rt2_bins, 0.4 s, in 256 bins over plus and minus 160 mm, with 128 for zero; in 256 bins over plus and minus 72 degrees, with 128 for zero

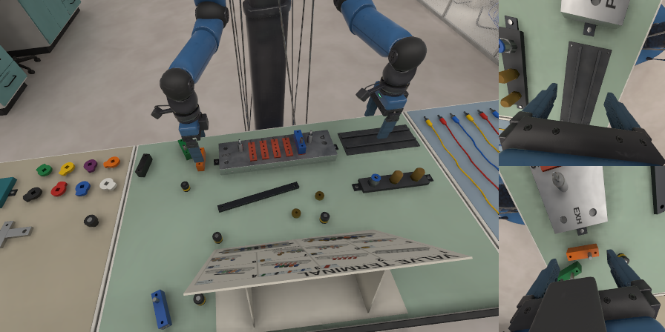R 369 -331 81, 0 0 -100, 99 -13 0, 92. L 420 216 87, 0 0 -100, -100 9 0, 88. Base. Camera 913 -233 659, -60 5 -80, 19 98 -7

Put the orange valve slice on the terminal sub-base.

0 127 124 121 129 128 127 6 128 128 128 128 128 128 15 128 128 128
